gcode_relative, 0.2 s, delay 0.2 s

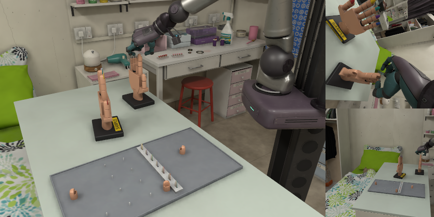R 564 -135 222, 22 -51 -83, 95 31 6, 22, tips 17 21 106, 17 73 108, 7 43 74, -10 40 64, -22 39 59. Base. Camera 503 921 528, -3 -89 -46, -100 3 0

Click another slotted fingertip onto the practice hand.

G91 G1 X-7.7 Y50.4 Z3.9 A3.8 B1.6 C1.5 S22.0
